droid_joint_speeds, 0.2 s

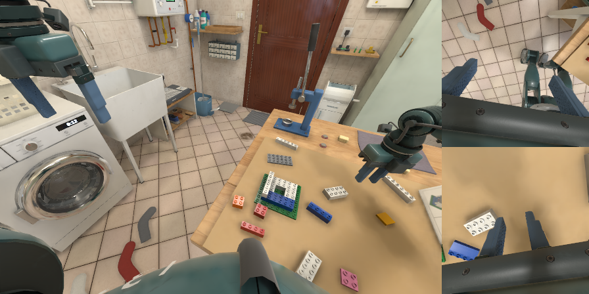R joints 103 60 -115 88 -83 76 20, 493 -381 84, 1 0 -100, 9 -100 0, 32. L joints -6 121 32 113 128 -97 36, 333 328 336, 0 0 -100, 0 -100 0, 110. Torso joints 373. Base. Camera 112 14 489, 74 12 -66, 16 -99 0

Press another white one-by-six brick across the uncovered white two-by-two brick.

[-0.14, 0.10, 0.06, -0.63, 0.04, 0.03, -1.01, 0.71, 0.00, 0.00, 0.00, 0.00, 0.00, 0.00, 0.00, 0.00, 0.000, 0.000, 0.000, 0.00]
